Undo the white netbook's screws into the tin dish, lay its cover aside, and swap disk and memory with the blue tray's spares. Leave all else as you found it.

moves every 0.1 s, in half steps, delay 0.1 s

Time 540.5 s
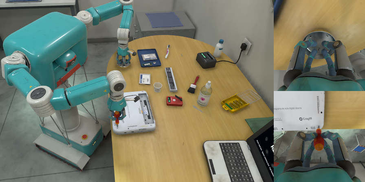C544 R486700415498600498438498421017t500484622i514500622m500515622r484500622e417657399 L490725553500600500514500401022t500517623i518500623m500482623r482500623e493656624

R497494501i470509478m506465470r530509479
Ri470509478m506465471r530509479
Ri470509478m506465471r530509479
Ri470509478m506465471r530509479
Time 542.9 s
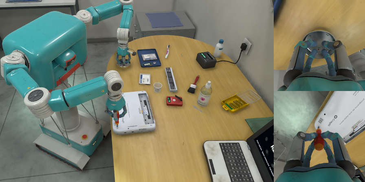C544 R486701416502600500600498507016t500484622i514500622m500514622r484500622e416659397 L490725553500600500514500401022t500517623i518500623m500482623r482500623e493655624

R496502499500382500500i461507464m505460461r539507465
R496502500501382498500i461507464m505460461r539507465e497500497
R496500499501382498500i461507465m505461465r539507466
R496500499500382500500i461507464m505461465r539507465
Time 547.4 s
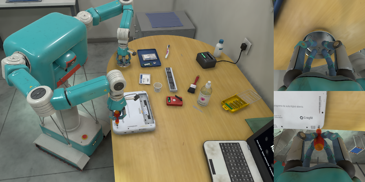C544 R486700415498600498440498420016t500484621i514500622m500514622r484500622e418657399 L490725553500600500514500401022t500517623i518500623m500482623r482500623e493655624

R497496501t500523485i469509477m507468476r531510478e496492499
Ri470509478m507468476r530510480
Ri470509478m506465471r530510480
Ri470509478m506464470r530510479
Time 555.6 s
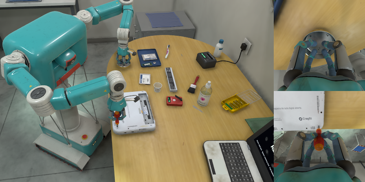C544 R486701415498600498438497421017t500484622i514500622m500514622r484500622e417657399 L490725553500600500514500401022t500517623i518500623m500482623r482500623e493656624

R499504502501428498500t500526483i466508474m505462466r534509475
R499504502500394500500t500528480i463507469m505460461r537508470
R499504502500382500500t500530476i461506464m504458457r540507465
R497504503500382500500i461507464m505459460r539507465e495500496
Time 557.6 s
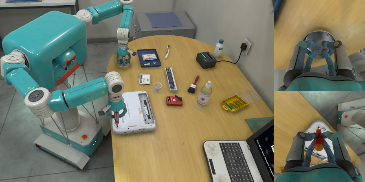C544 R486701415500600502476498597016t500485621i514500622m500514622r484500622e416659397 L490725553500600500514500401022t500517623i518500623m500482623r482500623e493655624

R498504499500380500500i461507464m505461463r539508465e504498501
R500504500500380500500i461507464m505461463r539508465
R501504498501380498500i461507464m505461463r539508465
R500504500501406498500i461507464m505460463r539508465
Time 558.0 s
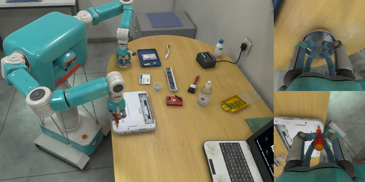C544 R486701415498600501411498545016t500485621i514500622m500514622r484500622e417658398 L490725553500600500514500401022t500517623i518500623m500482623r482500623e493656624

R497504501500452500500i461507464m505461463r539508465
Ri461507464m505461463r539508465
Ri461507464m505461463r539508465
Ri461507464m505461463r539508465
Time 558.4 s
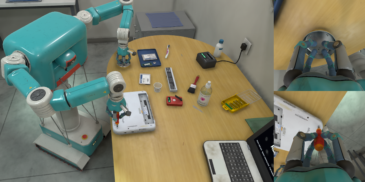C544 R486701415498600500401498515016t500485621i514500622m500514622r484500622e417659398 L490725553500600500514500401022t500517623i518500623m500482623r482500623e493656624

R498502499i461507464m505460463r539508465
R498498499i461507464m505460463r539508465
R497496501i461507464m505461463r539508465
R499492502i461507464m505460463r539508465
R499488502t500528480i463508468m506462467r537509469
R497486501t500523485i469509477m507468476r531510478
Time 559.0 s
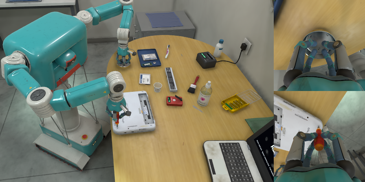C544 R486700415498600501401497515016t500485621i514500622m500514622r484500622e417659398 L490725553500600500514500401022t500517623i518500623m500482623r482500623e493656624

R497486501i470509478m507468475r530510479
R498484499i470509478m506464470r530510479
R500486500t500523485i470509478m506464470r530509479
Ri470509478m506464470r530509479
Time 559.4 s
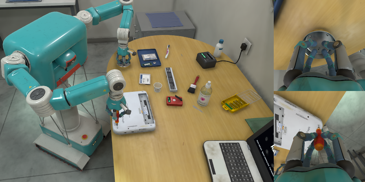C544 R486698415498600501401498515017t500484622i514500622m500514622r484500622e417657399 L490725553500600500514500401022t500517623i518500623m500482623r482500623e493656624

R497496501i470509478m506465471r530509479
R497496501i470509478m506465471r530509479
Ri470509478m506465471r530509479
R497498501500526500500i470509478m506465471r530509479
R497502501500572500500i470509478m506465471r530509479e496496499
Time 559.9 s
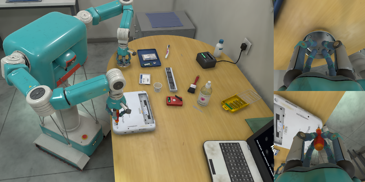C544 R486697415498600501401498517017t500484622i514500622m500514622r484500622e417657399 L490725553500600500514500401022t500517623i518500623m500482623r482500623e493656624

R497502501500604500500i470509478m506465471r530509479
R497500503500614500500t500524484i468508476m506463468r532509477
R497504503499618502500t500527481i465508471m505461463r535508472
R499498502499618502500t500529478i462507466m505459458r538508468e496498494
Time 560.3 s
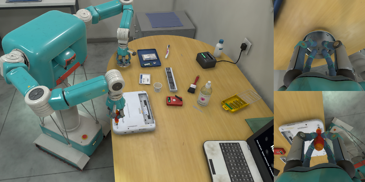C544 R485698415499600502439498579017t500484622i514500622m500514622r484500622e416657398 L490725553500600500514500401022t500517623i518500623m500482623r482500623e493655624

R497496501500620500500t500530476i461506463m505459458r539507465
R497496501500618500500i461507464m505460462r539507465
R499494504500618500500i461507464m505461464r539507465
R499500504501618503500i461507464m505461464r539507466
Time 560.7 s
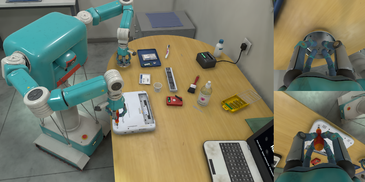C544 R485698416501600502522498598016t500484621i514500622m500514622r484500622e416657397 L490725553500600500514500401022t500517623i518500623m500482623r482500623e493656624

R501500503502618501500i461507464m505460463r539507466e498494499
R501498503500618500500i461507464m505460462r539507466
R499496502499618502500i461507464m505460462r539507465
R499500502499618502500i461507464m505460463r539507466
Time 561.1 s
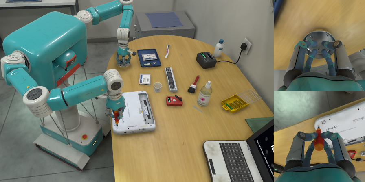C544 R486698416502600501589498546016t500484621i514500622m500514622r484500622e415656397 L490725553500600500514500401022t500517623i518500623m500482623r482500623e493656624

R500500500500618500500i461507464m505460463r539507466
R500498500500618500500t500530477i461507464m505460463r539507466
R500498500500618500500i461507464m505460463r539507466e503494503
R500500500500618500500i461507464m505460463r539507466
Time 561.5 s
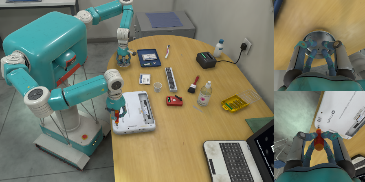C544 R486699416502600499592498461016t500484621i514500622m500514622r484500622e416657397 L490725553500600500514500401022t500517623i518500623m500482623r482500623e493656624

R500498500500618500500i461507464m505460462r539507465
R500500500502618501500i461507464m505460462r539508465
R501498498502618501500i461507464m505460463r539508465e505496504
R499498497499618502500i461507464m505460463r539508465
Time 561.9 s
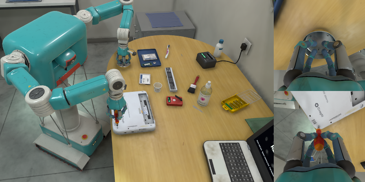C544 R487699416501600498530498405016t500484621i514500622m500514622r484500622e417657398 L490725553500600500514500401022t500517623i518500623m500482623r482500623e493656624

R498498499499620502500i461507464m505460463r539508466
R498500499500618500500i461507464m505460462r539508465
R498498499500590500500i461507464m505460462r539508465
R497496501500546500500i461507464m505460463r539508465
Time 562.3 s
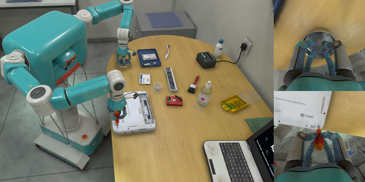C544 R486700415499600498448498415016t500484621i514500622m500514622r484500622e417657399 L490725553500600500514500401022t500517623i518500623m500482623r482500623e493655624

R497496501t500528480i463508468m506462467r537508469
Rt500523485i469509477m507468476r531510478
Ri470509478m507468475r530510479
Ri470509478m506464470r530510479
Ri470509478m506464470r530510479
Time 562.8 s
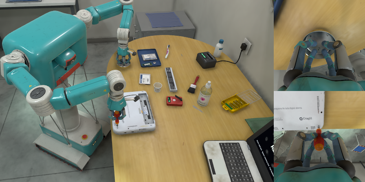C544 R486700415498600499438498421017t500484622i514500622m500515622r484500622e417657399 L490725553500600500514500401022t500517623i518500623m500482623r482500623e493655624

R498500499t500523485i470509478m506464471r530509479
Ri470509478m506465471r530509479
R499502502i470509478m506465471r530509479
R499504502i470509478m506465471r530509479
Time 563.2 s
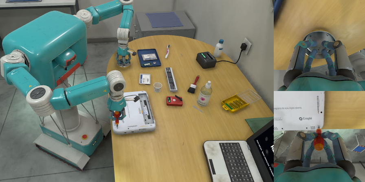C544 R486700415498600499438498421017t500484622i514500622m500514622r484500622e417657399 L490725553500600500514500401022t500517623i518500623m500482623r482500623e493655624

R499504502500474500500i470509478m506465471r530509479e498496499
R499504502500428500500t500524484i468508476m506463469r532509477
R499504502500394500500t500527481i465508471m505461463r535508472
R499504502500382500500t500529478i462507466m505459459r538508468
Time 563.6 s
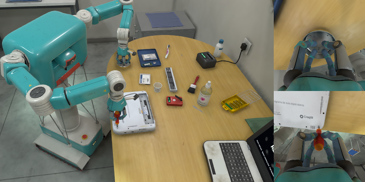C544 R487700415499600498458498409017t500484622i514500622m500514622r484500622e417656399 L490725553500600500514500401022t500517623i518500623m500482623r482500623e493655624

R497504501500382500500t500530476i461506464m505459459r539507465
R497504503501380498500i461507464m505460463r539507466
R497504503501380498500i461507464m505461465r539507466e494500493
R497504501498380499500i461507464m505461465r539507466
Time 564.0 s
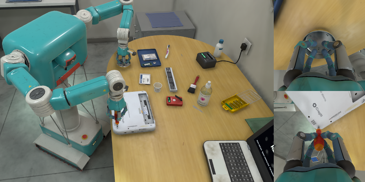C544 R487701416501600498542498409016t500484621i514500622m500514622r484500622e417658398 L490725553500600500514500401022t500517623i518500623m500482623r482500623e493655624

R497504501498380499500i461507464m505461464r539507466
R497504501500380500500i461507464m505460463r539507466
R496504500500380500500i461507464m505460463r539507466
R496504500500380500500t500530477i461507464m505461463r539507465e497500497
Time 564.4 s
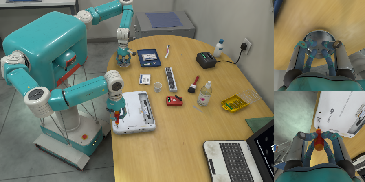C544 R486701416503600499596497474016t500485621i514500622m500514622r484500622e416658397 L490725553500600500514500401022t500517623i518500623m500482623r482500623e493656624

R496504500500380500500i461507464m505461464r539507466
R496504499500380500500i461507464m505461464r539507466
R496504499500378500500i461507464m505460463r539507465
R498504499500380500500i461507464m505460463r539508465
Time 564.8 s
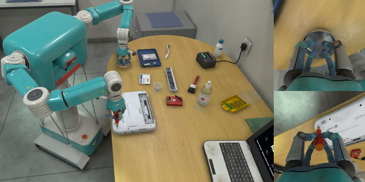C544 R486701416502600501582497557016t500485621i514500622m500515622r484500622e415658397 L490725553500600500514500401022t500517623i518500623m500482623r482500623e493656624

R498504499500382500500i461507464m505461463r539508465e501500503
R496504499500382500500i461507464m505461464r539508466
R496504499500380500500i461507464m505461463r539508465
R498504499500380500500i461507464m505460463r539508465
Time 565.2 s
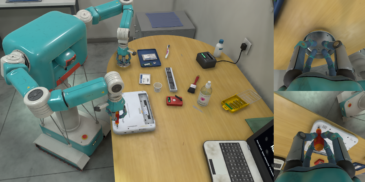C544 R486701416501600502510498600016t500485621i514500622m500515622r484500622e415658397 L490725553500600500514500401022t500517623i518500623m500482623r482500623e493655624

R500504500500380500500i461507464m505460463r539508465
R501504498501380498500i461507464m505461463r539508465
R501504498501380498500i461507464m505461463r539508465e504498501
R500504500500380500500i461507464m505461463r539508465
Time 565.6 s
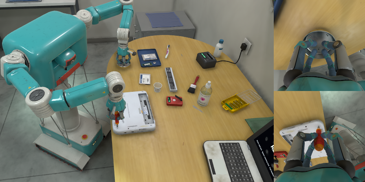C544 R486700415499600502430498571016t500485621i514500622m500514622r484500622e417659398 L490725553500600500514500401022t500517623i518500623m500482623r482500623e493655624

R500504500500406500500i461507464m505461464r539508465
R498504499500452500500i461507464m505461463r539508465
Ri461507464m505461463r539508465
Ri461507464m505461463r539508465
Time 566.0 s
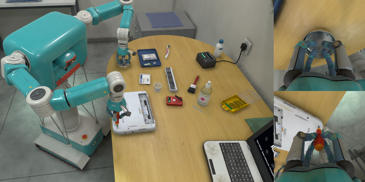C544 R486701415498600501401498515016t500485621i514500622m500515622r484500622e417658398 L490725553500600500514500401022t500517623i518500623m500482623r482500623e493656624

Ri461507464m505461463r539508465
R497502501i461507464m505461463r539508465
R497498501i461507464m505461463r539508465
R498496499i461507464m505461463r539508465
R498492499i461507464m505460463r539508465
R499490502i461507464m505460462r539508465
